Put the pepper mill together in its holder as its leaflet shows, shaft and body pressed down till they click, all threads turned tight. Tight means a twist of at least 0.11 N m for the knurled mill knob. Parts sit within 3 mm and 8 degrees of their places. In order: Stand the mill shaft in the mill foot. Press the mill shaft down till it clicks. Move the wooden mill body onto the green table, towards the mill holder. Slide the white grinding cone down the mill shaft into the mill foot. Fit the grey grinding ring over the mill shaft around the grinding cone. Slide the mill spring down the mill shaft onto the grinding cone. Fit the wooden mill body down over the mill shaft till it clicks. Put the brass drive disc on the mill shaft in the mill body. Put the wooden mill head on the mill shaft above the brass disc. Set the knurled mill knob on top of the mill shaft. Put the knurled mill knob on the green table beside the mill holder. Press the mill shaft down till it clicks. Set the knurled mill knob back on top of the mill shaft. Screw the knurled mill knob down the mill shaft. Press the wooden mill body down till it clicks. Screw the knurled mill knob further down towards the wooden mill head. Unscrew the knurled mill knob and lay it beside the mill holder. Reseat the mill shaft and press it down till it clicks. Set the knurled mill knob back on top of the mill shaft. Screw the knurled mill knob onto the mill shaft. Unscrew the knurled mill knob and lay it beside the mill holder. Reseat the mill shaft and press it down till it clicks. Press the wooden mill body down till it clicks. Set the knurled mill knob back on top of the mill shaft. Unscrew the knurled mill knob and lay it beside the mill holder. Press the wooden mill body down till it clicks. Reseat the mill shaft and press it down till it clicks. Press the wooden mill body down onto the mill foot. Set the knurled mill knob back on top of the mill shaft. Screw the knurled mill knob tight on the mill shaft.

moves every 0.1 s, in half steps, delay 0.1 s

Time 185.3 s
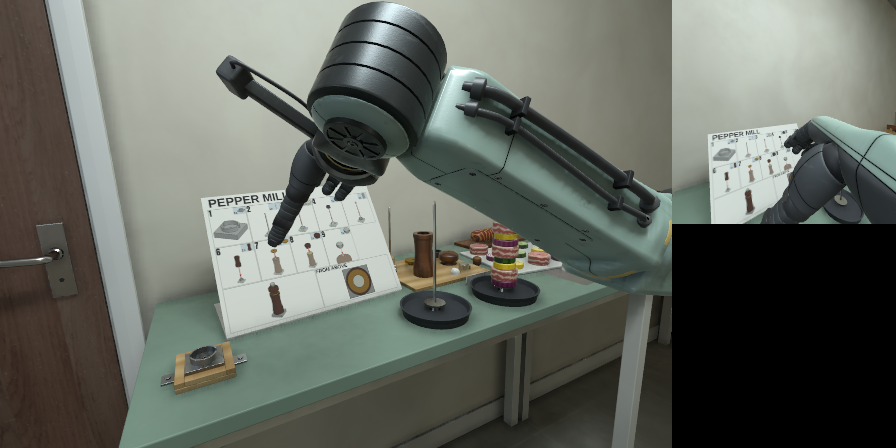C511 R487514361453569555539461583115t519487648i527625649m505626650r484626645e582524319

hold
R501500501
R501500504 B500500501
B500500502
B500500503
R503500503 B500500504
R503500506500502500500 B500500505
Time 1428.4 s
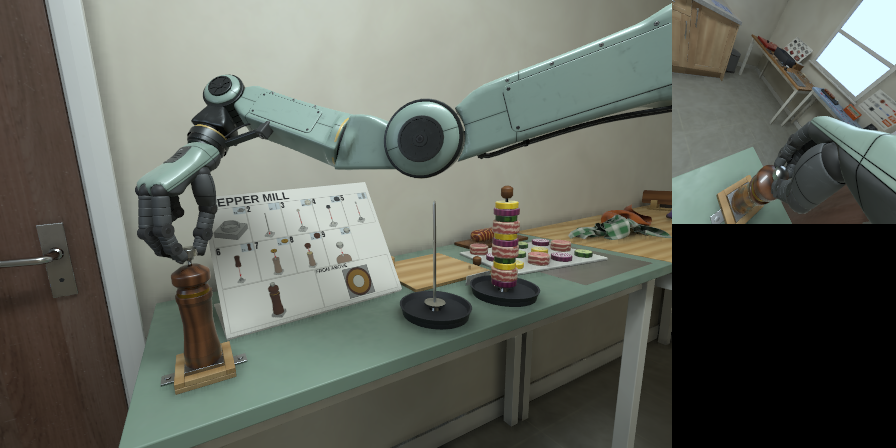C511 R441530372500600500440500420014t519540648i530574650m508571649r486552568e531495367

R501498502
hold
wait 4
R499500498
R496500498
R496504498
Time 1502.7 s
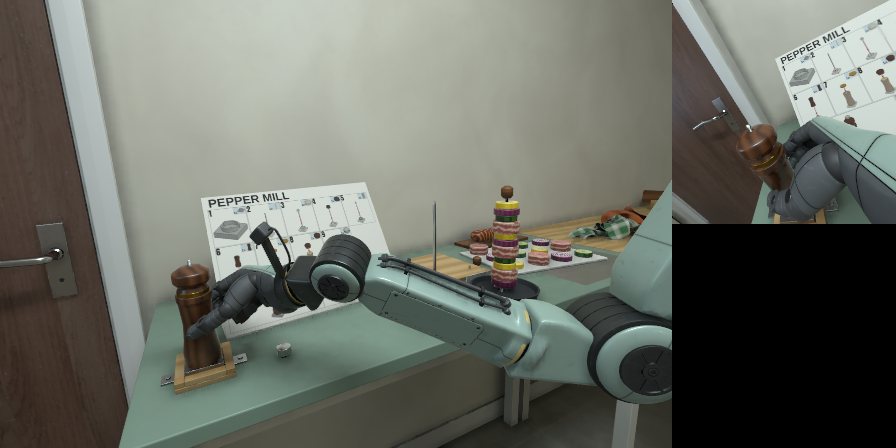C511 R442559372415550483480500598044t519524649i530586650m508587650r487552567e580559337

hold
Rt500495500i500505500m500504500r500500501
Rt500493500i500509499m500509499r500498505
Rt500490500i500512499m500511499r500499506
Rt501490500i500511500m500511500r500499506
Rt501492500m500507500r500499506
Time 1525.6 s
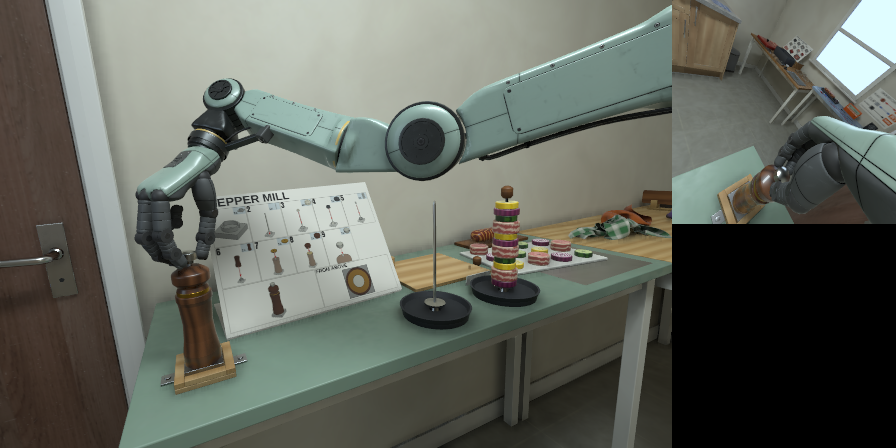C511 R440531372500600500439500420020t520537649i530576650m508576650r487548577e531496367

hold
hold
Rm500499500
hold
hold
Rt500502500
Ri500499500m500499500r500500499
Rt500503500r500501498
Rt500503499m500498500
Ri500498500
Rt500503499
hold
hold
hold
hold
R501502502
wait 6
R500500500t500505499i500498499m500497499r500500499
Rr500500497
R500498500500504500500
R500498500500512500500t501505499r500501497
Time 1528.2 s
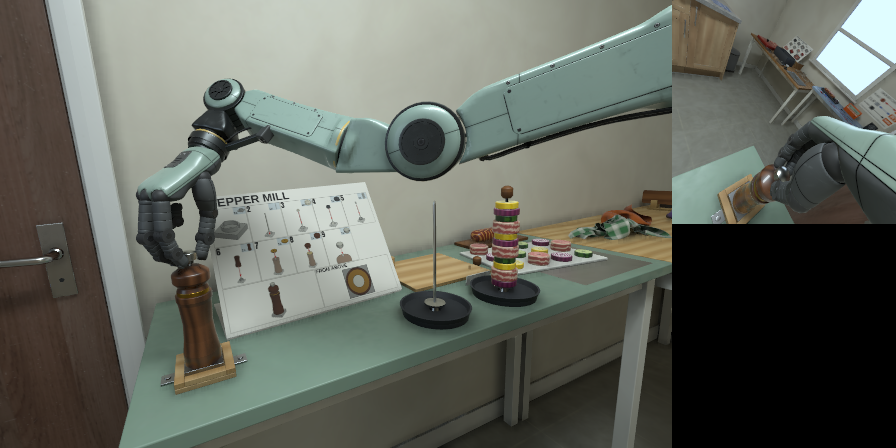C511 R441531372500600500438500421018t520538649i531575650m508575650r487549573e531497367

R502498499500520500500
R502498499500526500500
R500498500500532500500
R500498500500538500500
R502498499500542500500
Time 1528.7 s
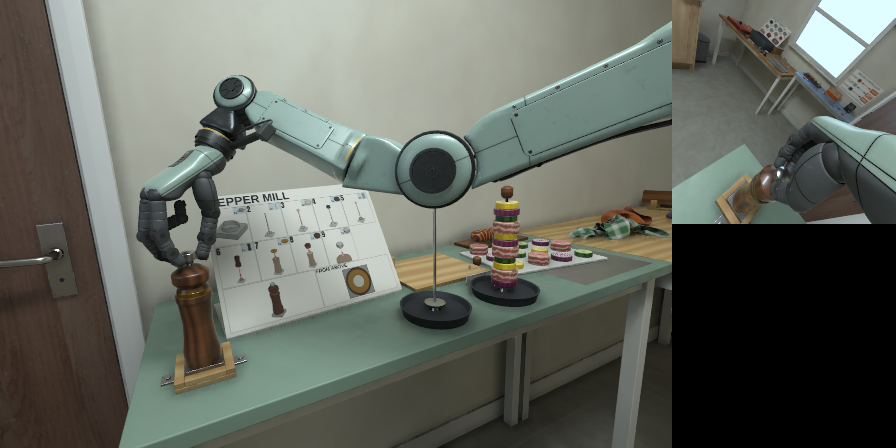C511 R441531372500600500422500438018t520538649i531575650m508575650r487550572e534505365

R502498499500542500500
R500498500500542500500
R500498500500540500500
R500498500501528502500
R502498499503516500500
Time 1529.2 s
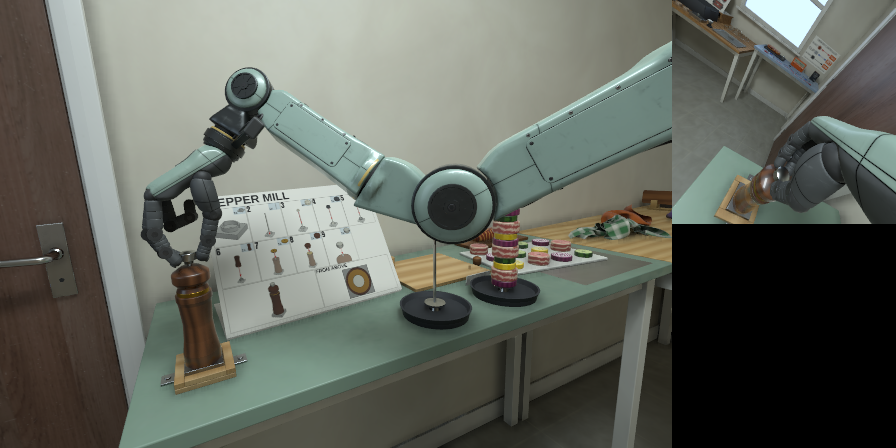C511 R441531372499600499403499474018t520538649i531575650m508575650r487550572e538518359

R502498499502508499500
R500498500
hold
hold
Rt501506498i499497499m499496498r500500499
R500496500t502507498i499496499m499495498r500500498
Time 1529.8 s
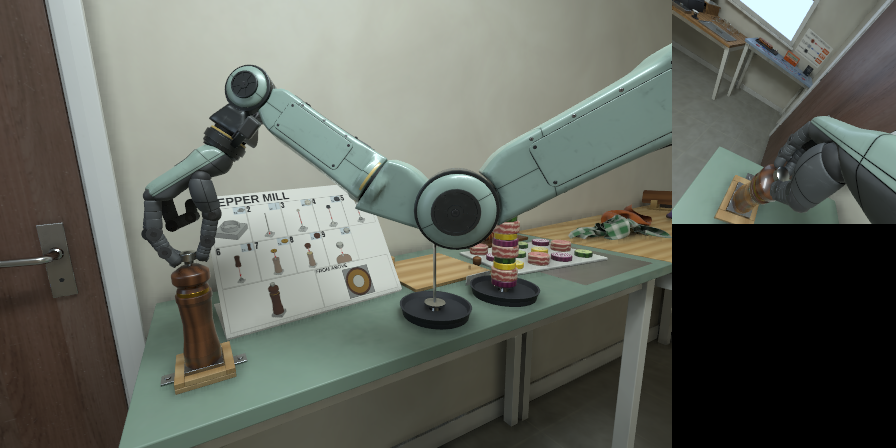C511 R441531372500600500403500477018t520538649i531575650m508575650r487550572e538518358

Rt502508498r500501497
hold
Rt501508498r500501498
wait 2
Rt501512497i499494498m500495497
R502494499t501515496i499493498m500493497
R502494499500502500500
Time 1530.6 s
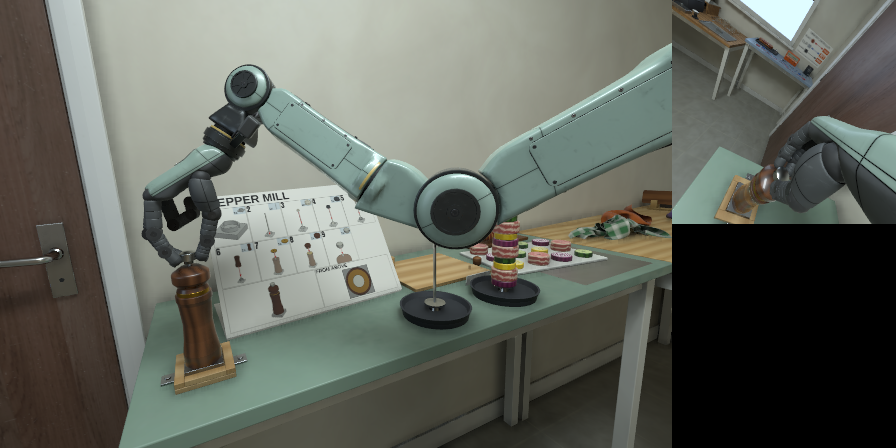C511 R441531372500600500403500477017t521538648i530574650m508573649r486552568e538518358

R500492500500504500500i499492498
R500492500500504500500
R500492500498504501500
hold
R503492500
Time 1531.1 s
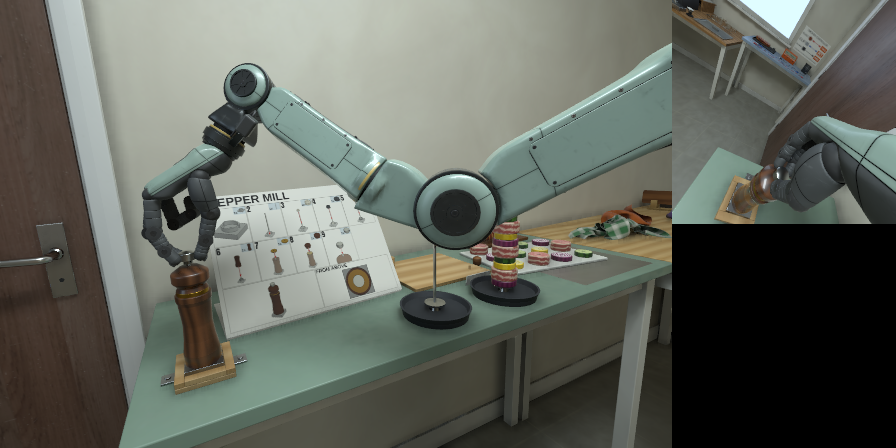C511 R440531372500600499402500481016t520539649i531574650m508573649r486552568e538518358

hold
hold
hold
R502492499500522500500
R502492499500546500500
R503492497503566500500
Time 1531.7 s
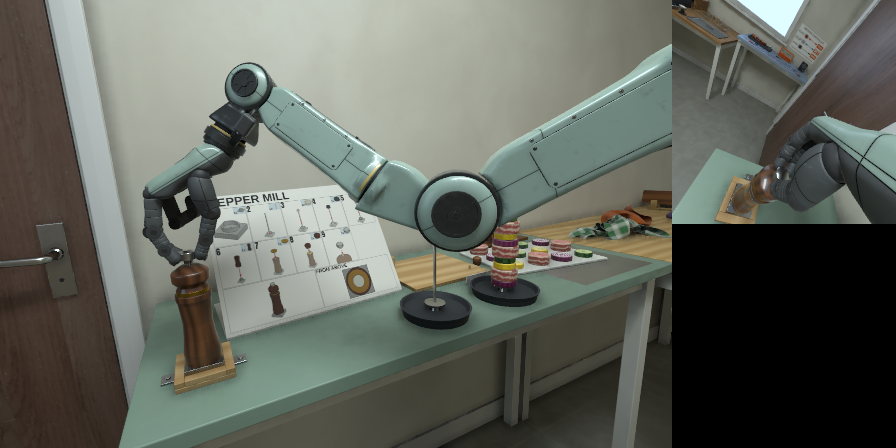C511 R441531372500600499401500487016t520539648i531574650m508573649r486552568e539519357

R502492496503580500500
R500492497500586500500
R499494498502586499500
R499494498503588500500
R500492497503586500500
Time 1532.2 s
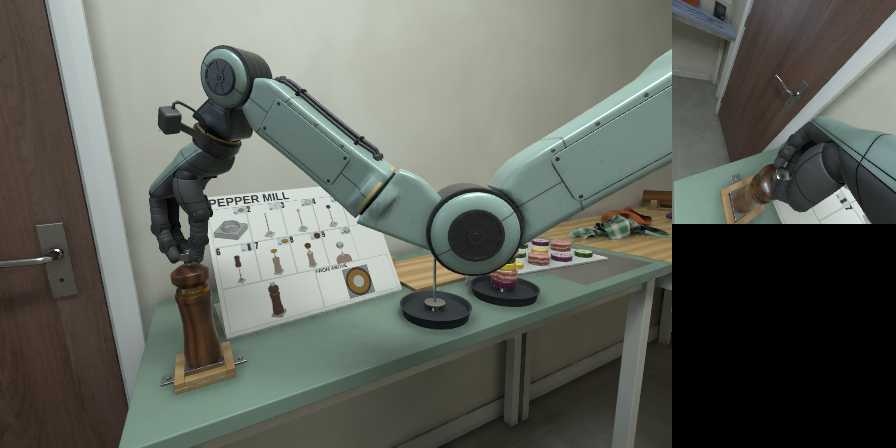C511 R441531372500600499418501557016t520539648i531574650m508573649r486552568e537522345

R502492499502582499500
R502492499503574497500
R502492499504566499500
R502492499503562500500
R502492499502556499500
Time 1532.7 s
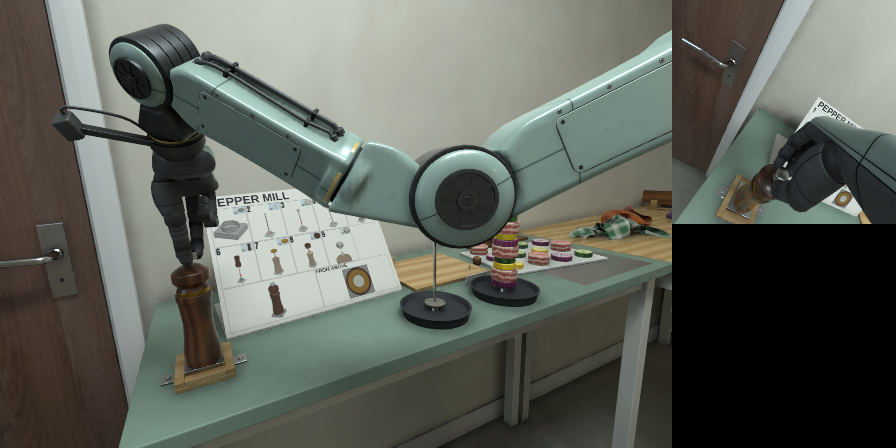C511 R440531371500600499484501599016t520539648i531574650m508574650r486552568e527506336

R500492500502548499500
R500492500500540500500
R503492500500524500500
hold
hold
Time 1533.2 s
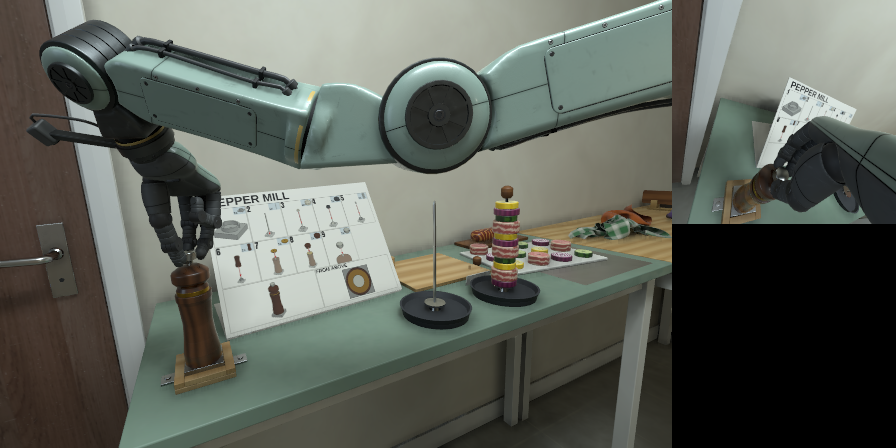C511 R440531371500600499520501598016t520539648i531574650m508574650r486552568e522492335

hold
hold
R503494500500496500500
R503496500500494500500
R502498499501492502500i498491497
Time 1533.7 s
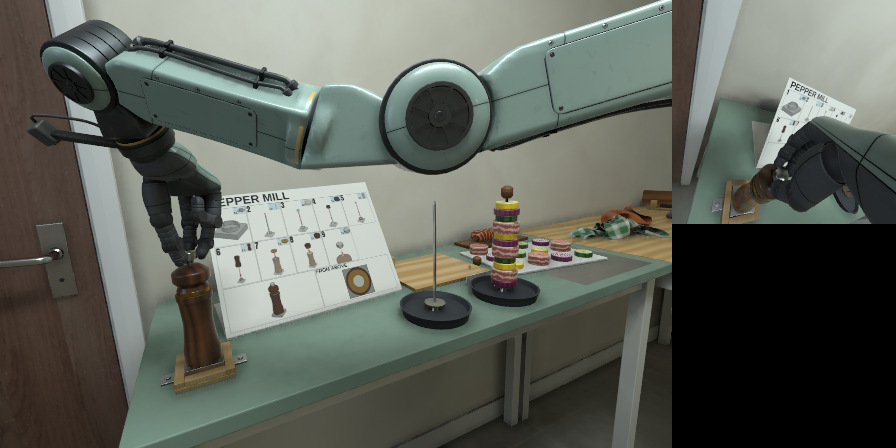C511 R440531371500600499518501598016t520539648i531574650m508573650r486552568e523492335

R502498499501492502500
hold
R500498500
hold
hold
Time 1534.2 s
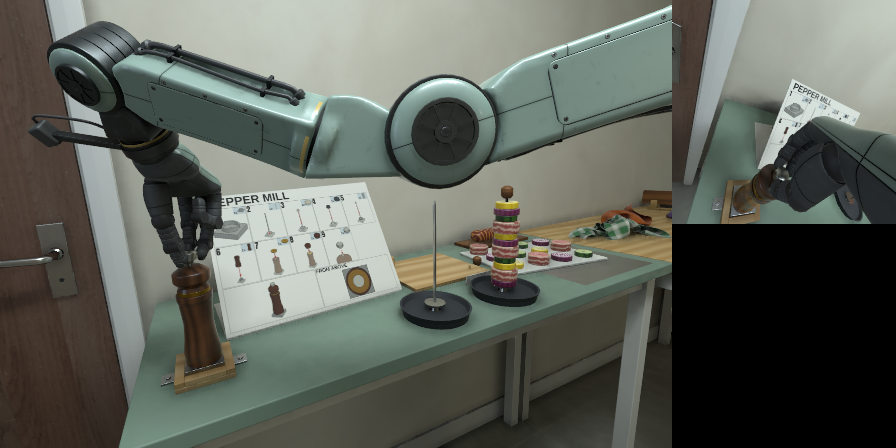C511 R440531371500600500514500599016t520539648i531574650m508573649r486552568e524496335

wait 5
Rt501512497i498492497m500495498
Rt501511497
Rt501510497i499493497m501496498
Rt501509497i499494498
hold
Rt500509498m500497499
hold
hold
Rt500507498i499495499
Rt500506498i500496499m500497499
hold
Rt500505499m500498499
Rr500500501
Rr500499501
Ri499497499r500499502
hold
Rt501504499
Rr500500501
Rt500503499i500498499r500499502
Rm500499499
Rm500499500r500499502
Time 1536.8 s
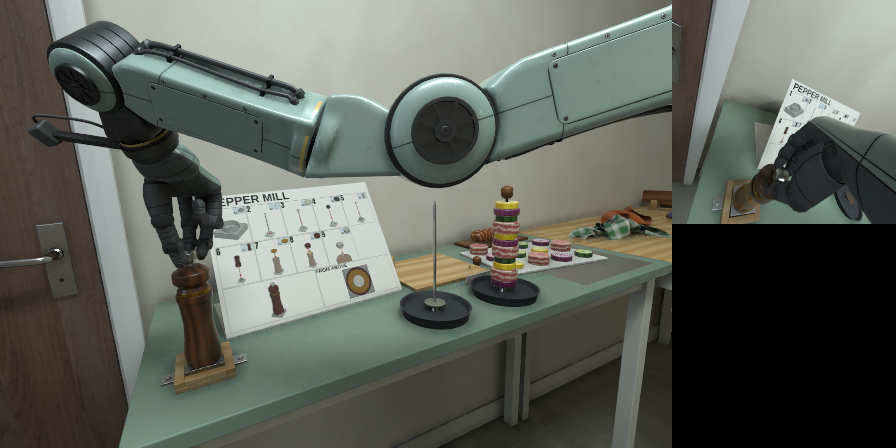C511 R440531371500600500514500599018t520538649i531575650m508575649r487550572e524496335

Rr500500502
Rt500503500r500500502
Rt500502500i499498500
Rr500500501
hold
Rr500499501
Rr500499502
hold
Rt500502499i500499499
Rr500500501
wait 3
Rt500501500i500499500m500499500
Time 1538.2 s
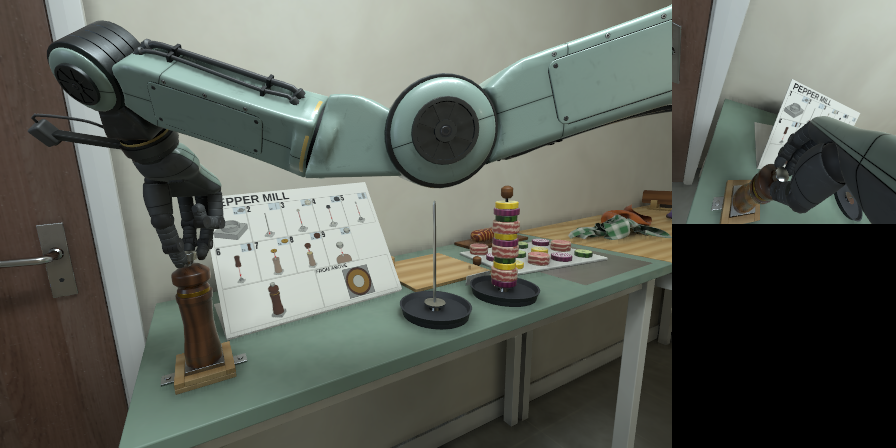C511 R440531371500600500514500599020t520536649i531576650m508575650r487549577e524496335

Rt500500501i500499500m500499500
Rt500499500i500501500m500501500
hold
R500500500t500499500i500502500m500502500
Rt500498500i500502500m500502500
Rt500495500i500505500m500506500
Rt500493499i500506500m500508499r500500502
Rt500494500m500506500
Rr500500502
hold
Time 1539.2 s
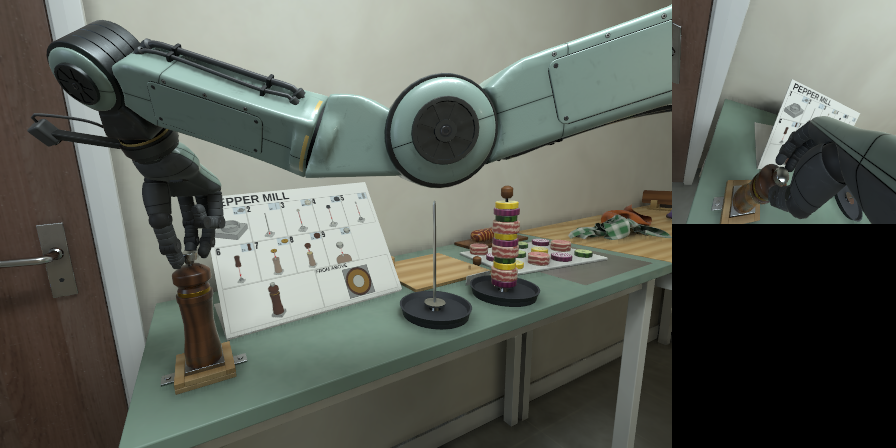C511 R440531371500600500514500599034t520530648i531583650m508584650r487549578e524496335

Rr500500501
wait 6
R500500500500480500500
R500500500500460500500
R503502500500448500500
R501500502500440500500
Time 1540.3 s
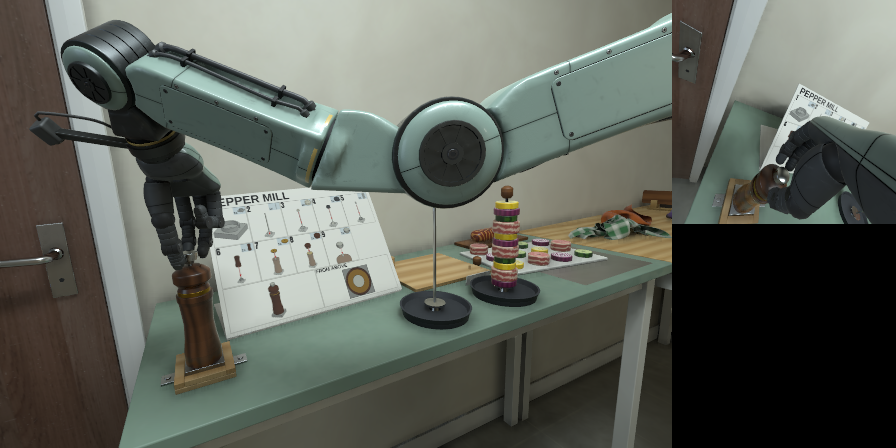C511 R440531371500600500494500600037t520528649i531583650m508584650r487549579e528506336

R501502502500438500500
R501502502500432500500
R501502502500424500500
R501500502498420501500
R503502503498418501500
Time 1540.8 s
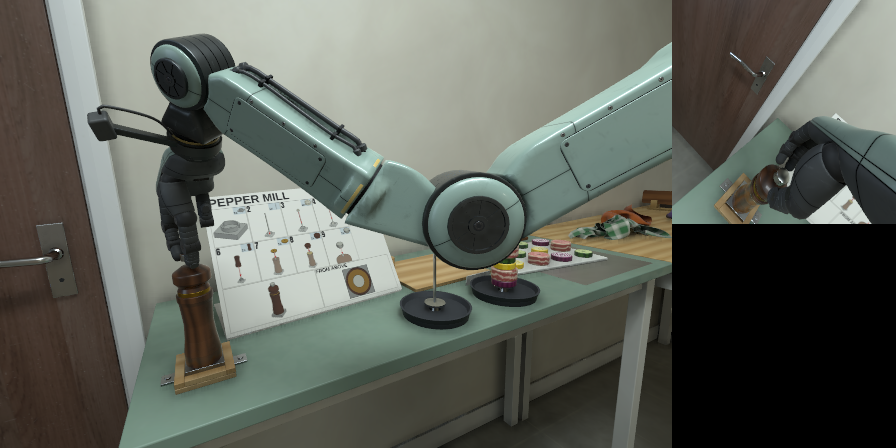C511 R440531371500600501439500579037t520528649i531583650m508584650r487549579e535519340

R503502503498416501500
R501500502497416500500
R498500501497416500500
R500502503497418500500
R501502502497418500500
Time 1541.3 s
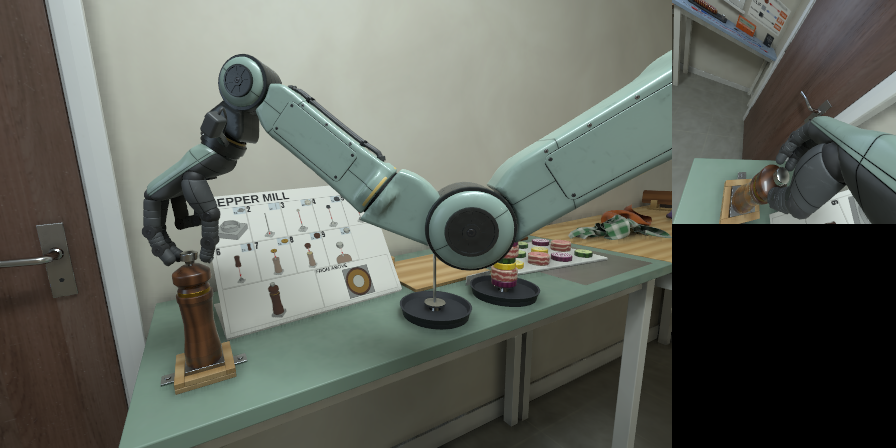C511 R441531371500600501400500510037t520528649i531583650m508584650r487549579e539522353

R501500502497422500500
R498498501497430500500
R498500501497436500500
R501500502497440500500
R501500502497446500500
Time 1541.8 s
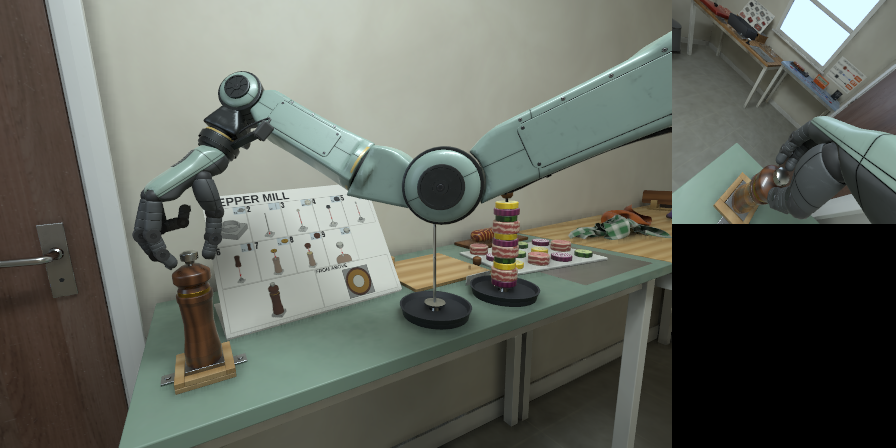C511 R441532372500600501422500437037t520528649i531583650m508584650r487549579e534505365

R500498500497460500500
R502498499500480500500
hold
R500500500
hold
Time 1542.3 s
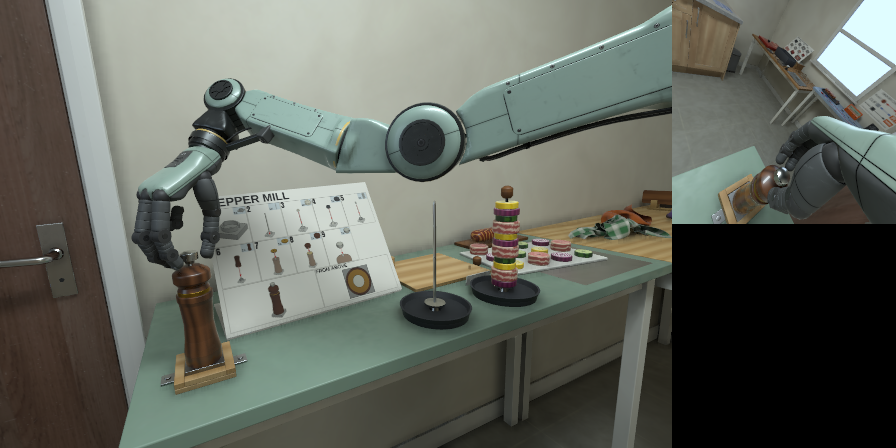C511 R441531372500600500440500420037t520528649i531583650m508584650r487549579e531496367

hold
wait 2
Rt500504500i500498500m500496500
Rt500502499i500499500m500498499
Rt500503499m500498499r500500499
R500500503t500502500i500498500m500498500r500500501
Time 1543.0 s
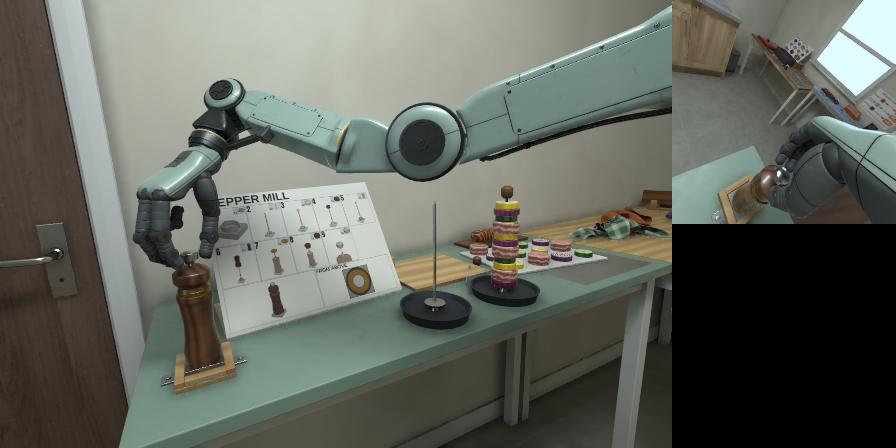C511 R441531372500600500440500420032t520531648i531582650m508582650r487549579e531496367

Rt499500500i500499500m500499500r500500501
Rt500501500r500500499
Rt500499500m500499500r500499500
Rt500501500r500500499
Rt500501500i500499500m500499500r500500499
Rt500502500r500501497
Rm500499500
Rt500499500r500500502
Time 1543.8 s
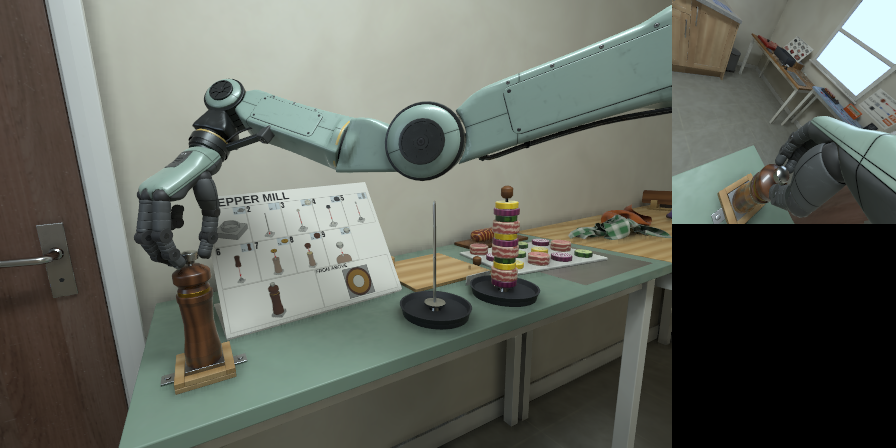C511 R441531372500600500440500420028t520533648i531580650m508580650r486549577e531496367

Rt500501500i500499500
Rt500499500
hold
Rm500501500
hold
hold
R500500497
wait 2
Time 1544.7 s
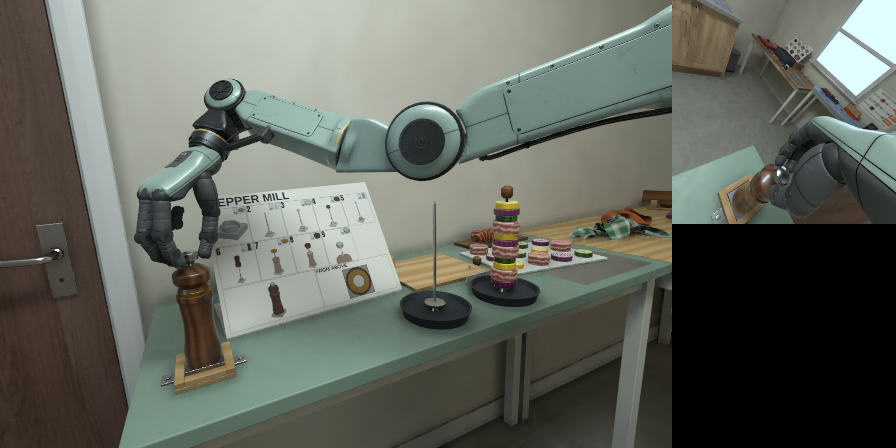C511 R441531372500600500440500420028t520532648i531579650m508580650r487549580e531496367

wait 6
Rt500502500i500499500m500498500
Rt500501500i499500500m500499500r500500499
Ri500499500m500499500r500499500
Rr500499500
Rr500500499
Rr500501500
Rm500499500r500501499
hold
Rr500500499
hold
Rr500500499
Rt500502500i500498500m500499500r500500502
Rt499500500i499500500r500500501
Ri499500500
Rt499500500i500499500m500499500
Ri501500500
Rt500501500
Rr500500499
hold
